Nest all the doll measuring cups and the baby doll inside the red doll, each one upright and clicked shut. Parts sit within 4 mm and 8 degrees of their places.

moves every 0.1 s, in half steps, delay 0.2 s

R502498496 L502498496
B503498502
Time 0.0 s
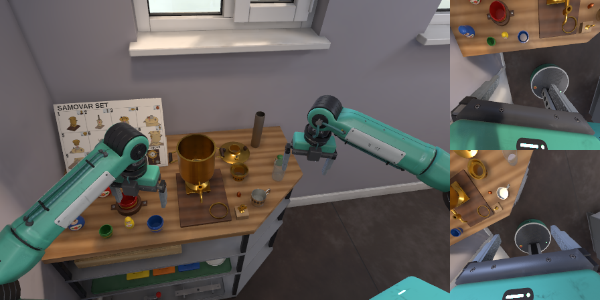C546 R566671393500600501599500489110e643629341 L450671361500600499599500489110e398646290

B511494508
B522489516
R505502504 L505498504 B533484525
B543479531
B550476536
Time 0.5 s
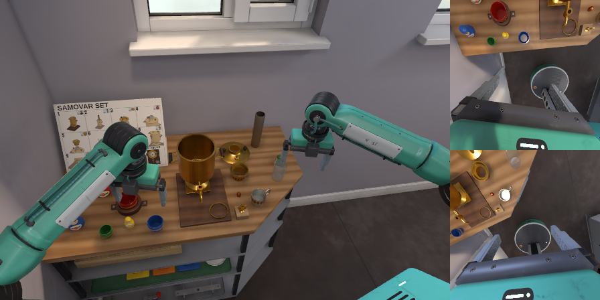C546 R565670398500600501600500492110e643629347 L450671362500600499600500492110e400646290

B555473540
B557472543
B558472543
B555474541
B552475538
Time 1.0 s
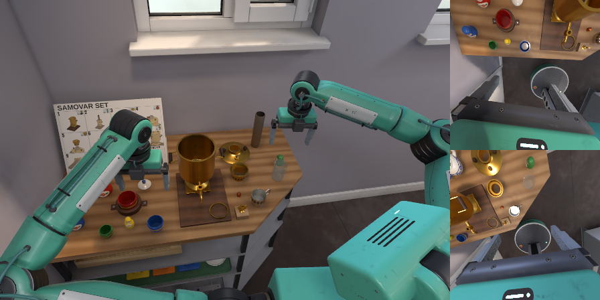C546 R559671426500600500600500506110e643629383 L450671374500600499600500507110e410646294

B544478533
B536482526
B525488519
B515493511
hold
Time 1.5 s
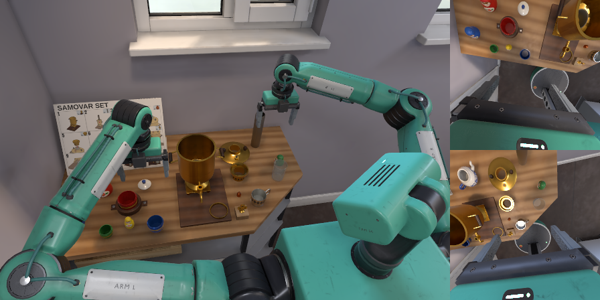C546 R550671448500600500598500518110e639629417 L448671383500600499598500518110e419647299

hold
hold
hold
hold
hold
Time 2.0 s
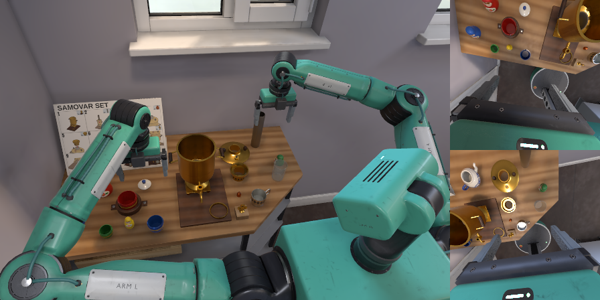C546 R548670449500600501598500519110e637629423 L448671383501600499598500520110e420647300

hold
hold
hold
hold
R528488492499500498500 L494520501500500500460e495520503
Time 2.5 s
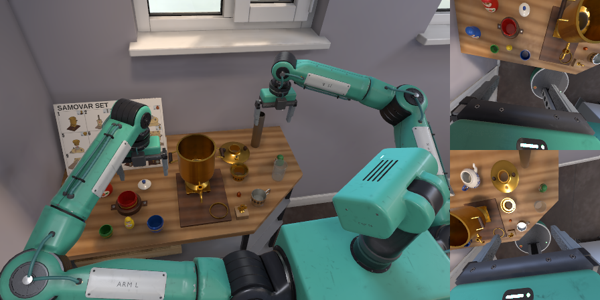C546 R549671449500600500598500519110e637629423 L448671384500600499598500520110e420646300

R557476486501500497500 L482544502500500500460e491542501
R585464481500502496500 L472570503500498500460e489560497
R598458475500502493500 L467582504501498502464e492558491
R606456475500500493500 L463594504501498502500e494554487
R606456475500500493500e580470470 L461592505
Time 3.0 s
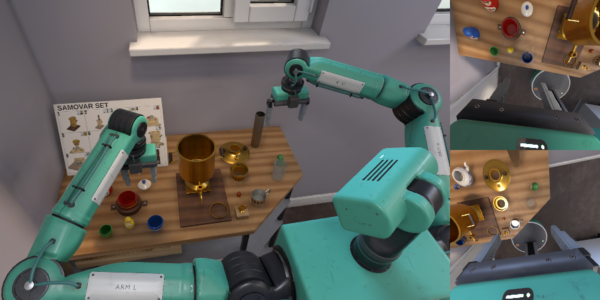C546 R561666447502600500598498518110e646627421 L443682385501600499598499520054e418654300

R606456475499502494500e579460461 L461592505501498502500
R605454473498502492500e578456452 L461592505
R608454474498500492500e575456447 L461594505
R606454475499500491500e572454437 L464592506500498500500
R606456475500502493500e569456432 L464590506
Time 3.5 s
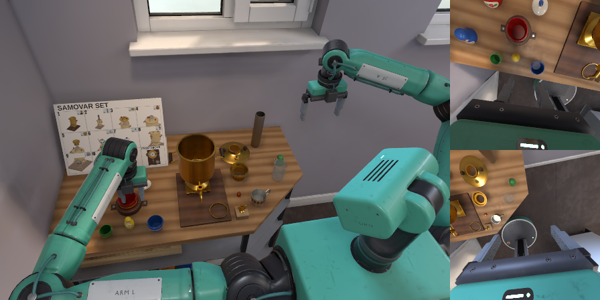C546 R588654440508600500598492518110e668618412 L432707387500600499598500521047e418665296

R605456476500502493500e563452424 L464586506501498502500
R605456476499500494500e559464428 L470570504
R602456475499500494500e559486443 L478552502
R588464479499500494500e548496456 L489526502e500506504
R568472484500502493500e532488460 L498508501
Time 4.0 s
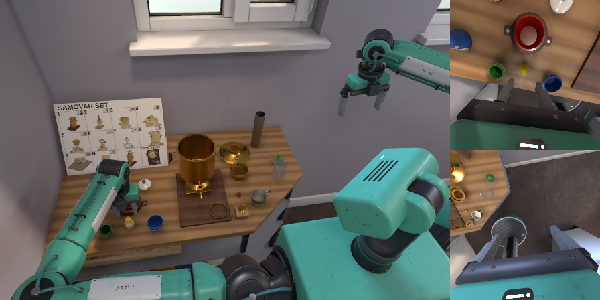C546 R615643434514599500598486517110e687607393 L423729389500600499597500523047e418667296

R539484490e512486474
Re503492489
hold
L502498499
hold
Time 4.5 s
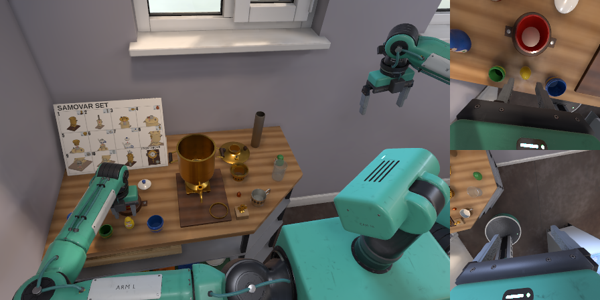C546 R627639431518598500597482516110e695605384 L422732389500600500597500523047e418668296

hold
R504498495 L503496498
R506498494 L505494497
R505498497
R503498498
hold
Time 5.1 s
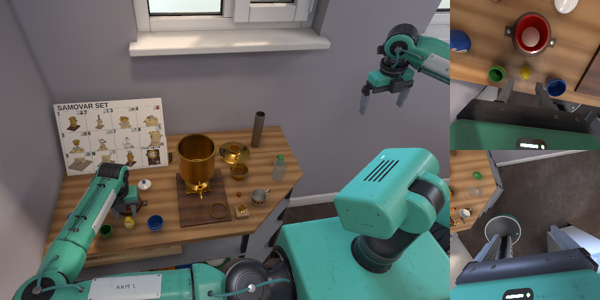C546 R627638431518598500597482516110e695605384 L422732389500600500597500523047e418668296

hold
L499514503
L497532507502500499500
L499540506
L501536502
L503530498
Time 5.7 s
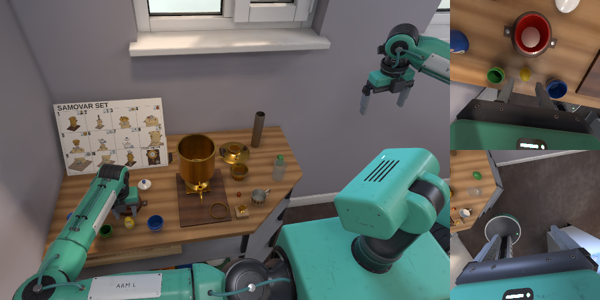C546 R627638431518598500597482516110e695605384 L422735390500600500597500523047e417668297

L503524498
hold
L502502499
hold
hold
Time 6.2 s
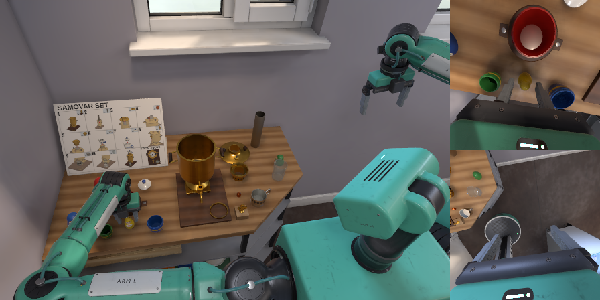C546 R627638431518598500597482516110e695605384 L422743390500600500597500523047e417668298

L502496499500500500471
hold
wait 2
L501494497
L497478495
L489456493
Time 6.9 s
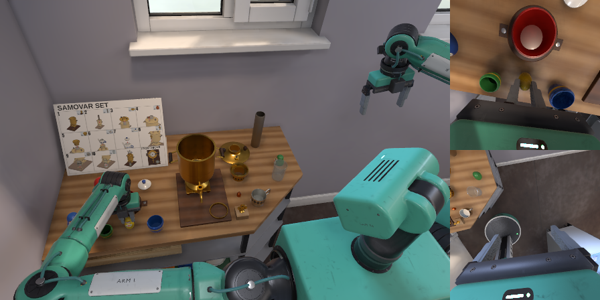C546 R627638431518598500597482516110e695605384 L422743390500600500597500523023e417668298

L469440484
L449436475
L443454472499498503500
L447476474
L466490483
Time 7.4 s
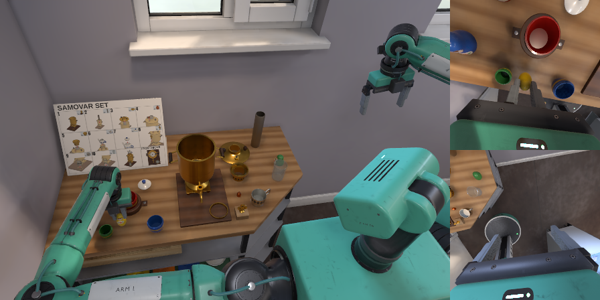C546 R627638431518598500597482516110e695605384 L415732387501600501597499523023e418669293

L489496493
hold
hold
hold
hold
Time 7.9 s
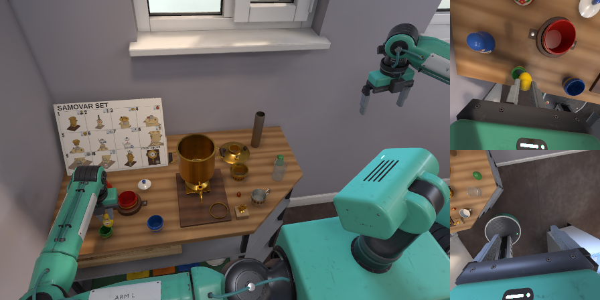C546 R627638431518598500597482516110e695605384 L408729384500600500597500524023e418670290

L490508492
L481520484
L481534484
L489544490
L497542495500500500500
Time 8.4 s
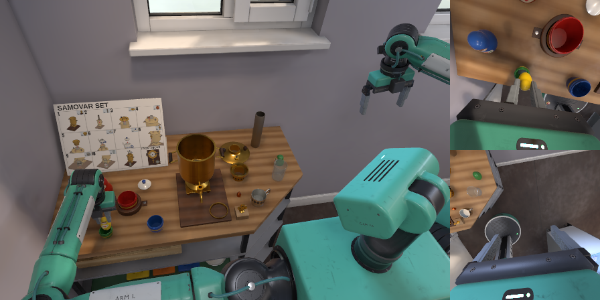C546 R627638431518598500597482516110e695605384 L405732382500600500597500524023e418671289

L501532497
L502520499
L502514499
hold
hold
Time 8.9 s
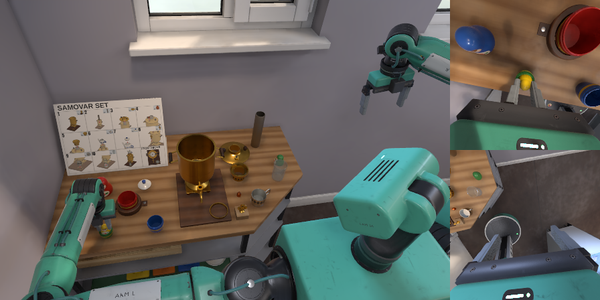C546 R627638431518598500597482516110e695605384 L404742382500600500597500524023e418671290

hold
L502500499500500500534
L502498499
hold
L503492498
L508476498
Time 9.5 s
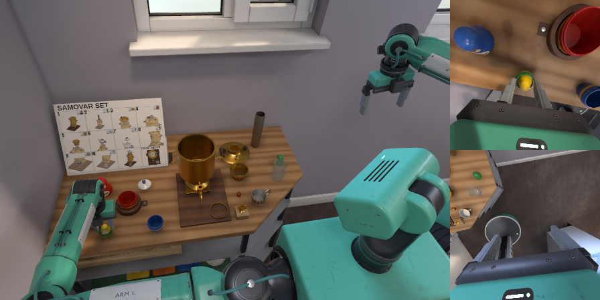C546 R627638431518598500597482516110e695605384 L404742382500600500597500524050e418671290

L517458497
L538440498
L562428502
L579424506
L588426509
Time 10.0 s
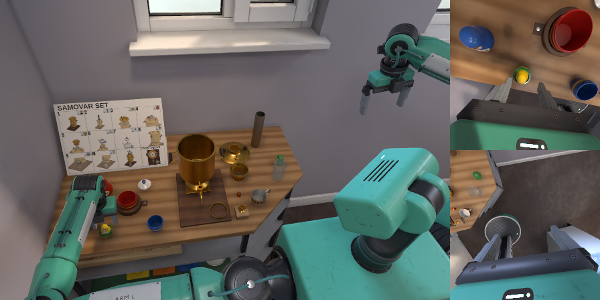C546 R627638431518598500597482516110e695605384 L407735381500600500597500524057e419671288

L594432515
L599436519
L602442524
L604446528e495468557
L604452532e498456565
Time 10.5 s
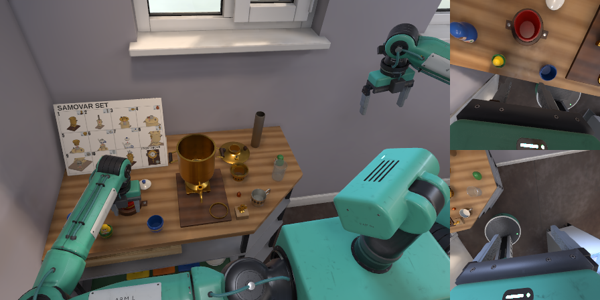C546 R627638431518598500597482516110e695605384 L430717385499600500597501524057e418669292

L603456533501500497500
L605460537
L607466540
L606472543
L605478546e520446598
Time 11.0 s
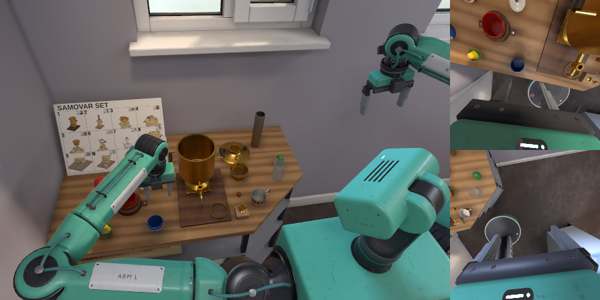C546 R627638431518598500597482516110e695605384 L456705393500600500597500524057e417659308

L605482548e528442600
L604486551e539444605
L603492554
L600496556
L599502559501502497500
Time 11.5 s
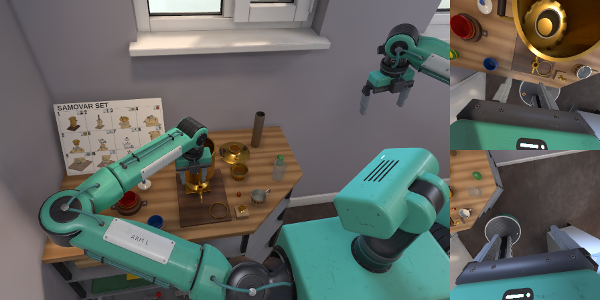C546 R627638431518598500597482516110e695605384 L484699406499600500597501524057e424644334

L598506560e562474601
L597510563e568478599
L595514564e573486596
L591518564e574498591
L588522568e580504589
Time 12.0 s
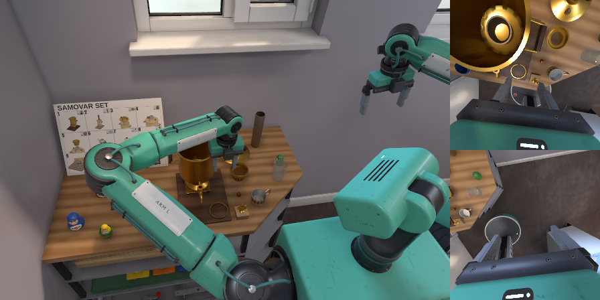C546 R627638431518598500597482516110e695605384 L510701421500600500597500523057e439636361

L587528569e582512584
L585532570e584520580
L581536570e584524573
L577540572e586530567
L573544573e591536564
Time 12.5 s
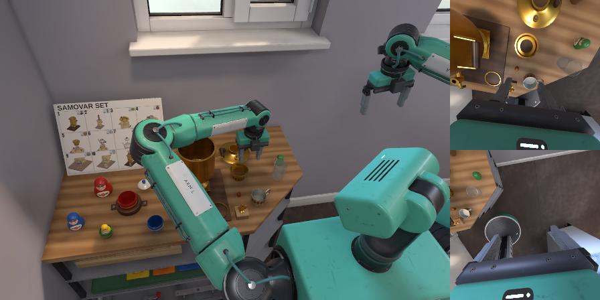C546 R627638431518598500597482516110e695605384 L534707439500600499597500523057e460638383

L571546574e591540557
L568550576
L565552575
L560556576
L557556573
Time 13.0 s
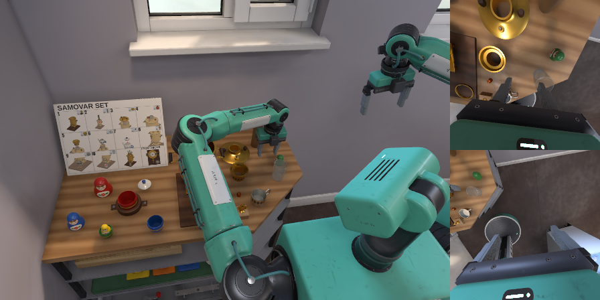C546 R627639431518598500597482516110e695605384 L554719458500600499597500523057e484647399

L545550562
L531538547
L513520525
L501506509501500502500
hold
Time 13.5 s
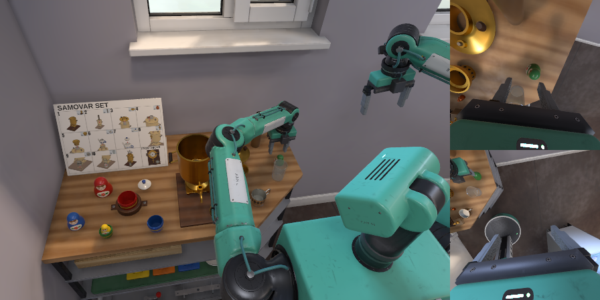C546 R628639431518598500597482516110e695605384 L569733475500600500597500523057e507661406

hold
L497498499
Le507500500
hold
hold
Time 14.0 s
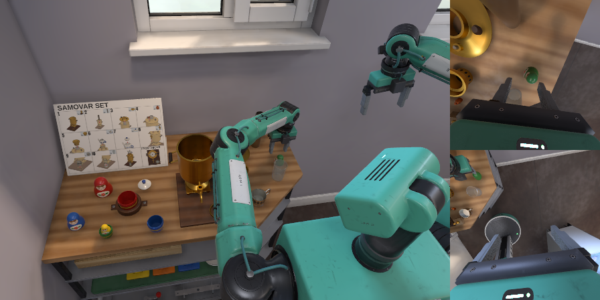C546 R627638431518598500597482516110e695605384 L569734477500600500597500523057e509662407

hold
hold
L496498498
L493498497
hold
L496498498
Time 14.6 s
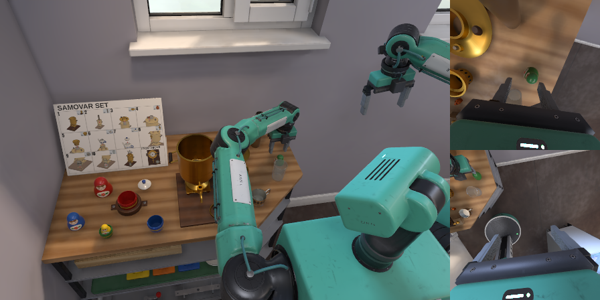C546 R628639431518598500597482516110e695605384 L569734477500600500597500523057e509661407

hold
hold
L516512500
L530526503
L527544502
L513552502
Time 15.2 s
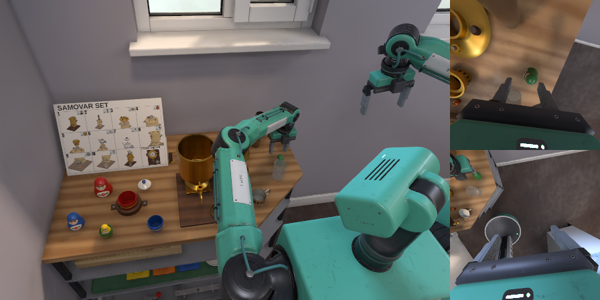C546 R627638431518598500597482516110e695605384 L571735477500600500597500523057e510662407

L502548499e516528500
L500534496
L498514497
hold
L499498498
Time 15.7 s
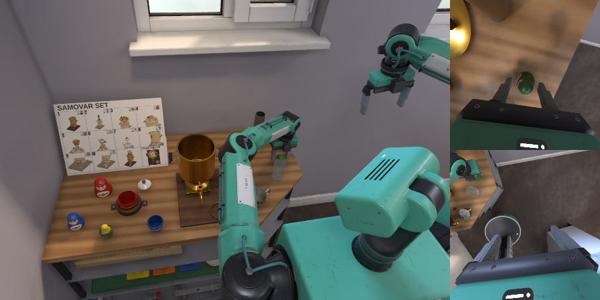C546 R627639431518598500597482516110e695605384 L574747478500600500597500523057e516669407

hold
L498498497500500500460
L498498497500500500460
L498498497502500499460
L498498497502500499490
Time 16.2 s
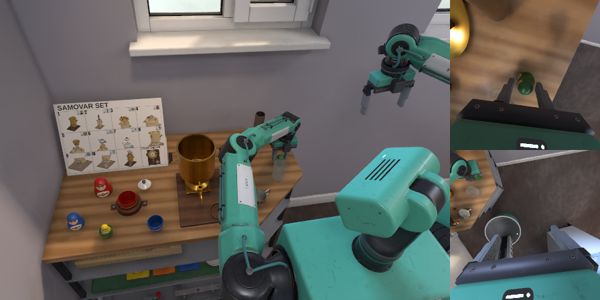C546 R628639431518598500597482516110e695605384 L574747478499600500597501523036e516670407

L498494497500500500490
L499470498500500500490
L498442497
L493412493
L486396485e475440494
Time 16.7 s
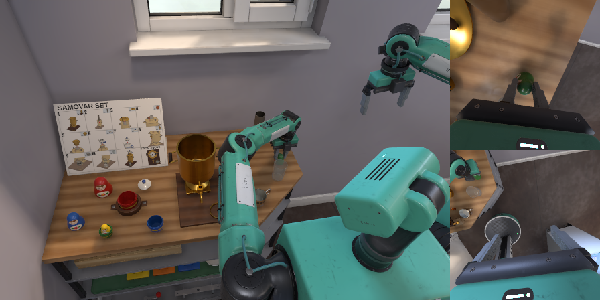C546 R628639431518598500597482516110e695605384 L574743478500600500597500523032e515669407

L474390476e461430491
L463396466e447436486
L450410453e429442480
L440422441e419446475
L430438432e409452467
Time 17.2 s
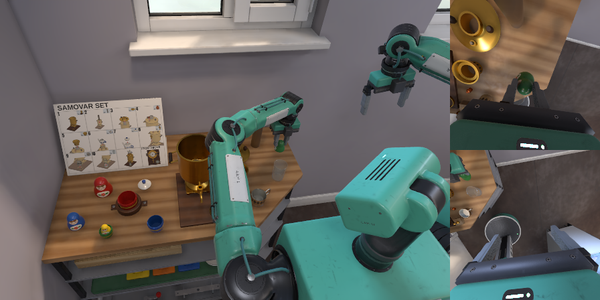C546 R628639431518598500597482516110e695605384 L568718472500600501597500523032e505652405

L425452427e406460461
L421464422e402470455
L419472421e403476449
L417478422e408480446
L417482422e411488442
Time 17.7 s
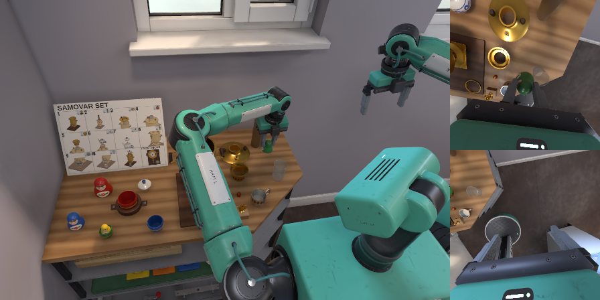C546 R627639431518598500597482516110e695605384 L549704455500600501597500523032e480639395

L415488423e413494438
L414490424e414498433
L414494424e417502429
L412496425e421504424
L408498427
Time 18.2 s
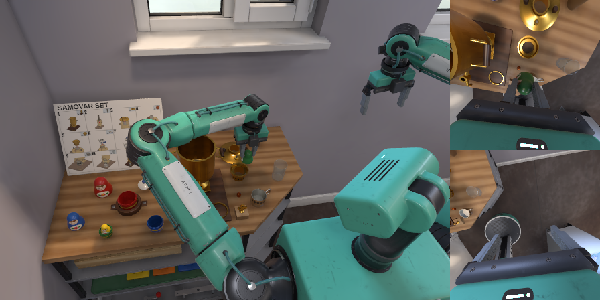C546 R627638431518598500597482516110e695605384 L527700435500600501597500523032e456635379

L408498430
L407500433
L405502434e436524408
L406504438e442528406
L405506441e449532405
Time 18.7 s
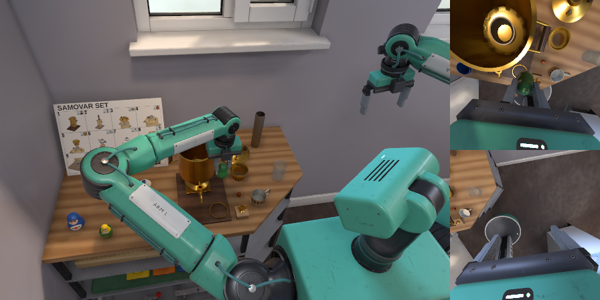C546 R627638431518598500597482516110e695605384 L503700417500600500597500523032e436639357

L402508443e455538403
L402510447e462540404
L401514450e469544407
L400516456e475544410
L399520458
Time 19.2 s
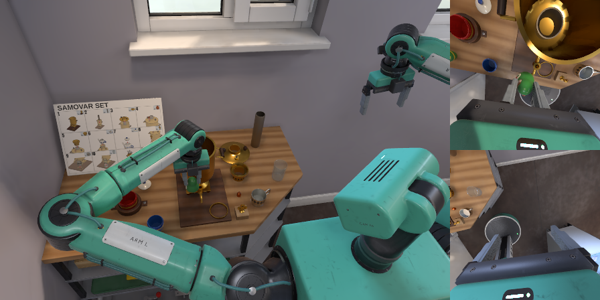C546 R627638431518598500597482516110e695605384 L477703403500600500597499523032e422648330

L397522462
L396526465
L400528470
L397534474
L397536477
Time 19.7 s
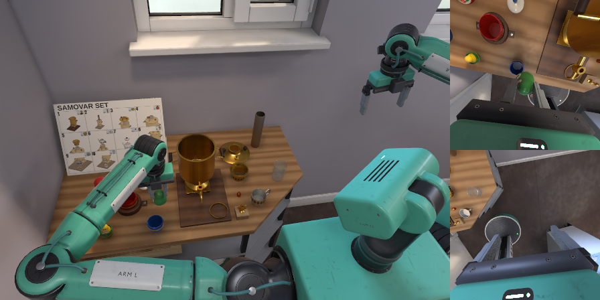C546 R627638431518598500597482516110e695605384 L450709393501600500597499523032e417660307

L399538480
L398540483499500503500
L400544486
L404544489
L421538490
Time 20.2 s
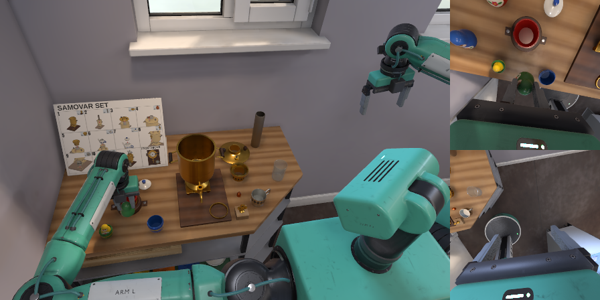C546 R627638431518598500597482516110e695605384 L423720388501600500597499523032e418668295

L443528495
L468514498
L490504499
hold
hold
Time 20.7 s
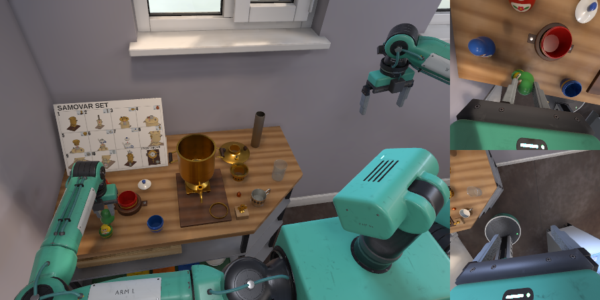C546 R627638431518598500597482516110e695605384 L407728387501600500597499523032e418669294

hold
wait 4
L506496499
L507494500
L504496500
hold
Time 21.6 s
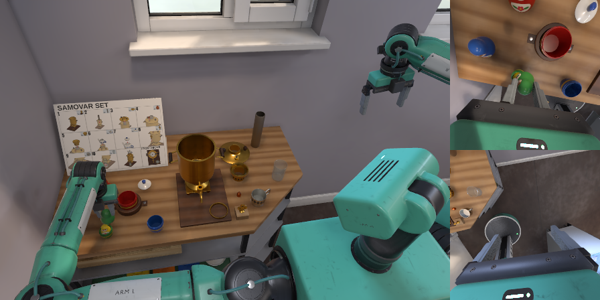C546 R627638431518598500597482516110e695605384 L407728387500600500597500523032e418669294

hold
L494504483
L487514471
L484528470
L490538480
L496534490
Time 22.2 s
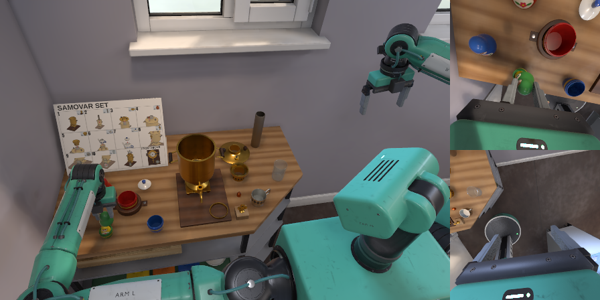C546 R627638431518598500597482516110e695605384 L406730384500600500597500523032e418670291

L501522497
L503514498
L503510498
L503510498
L502508499
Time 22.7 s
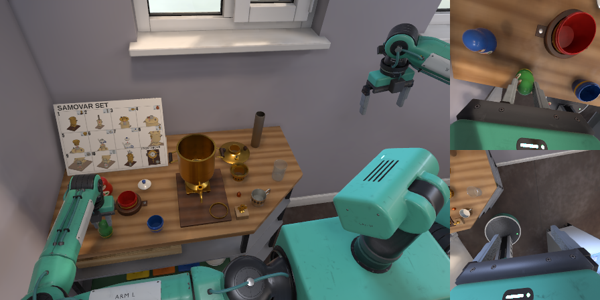C546 R627638431518598500597482516110e695605384 L404737382500600500597500523032e418671290

hold
hold
hold
hold
L503510498
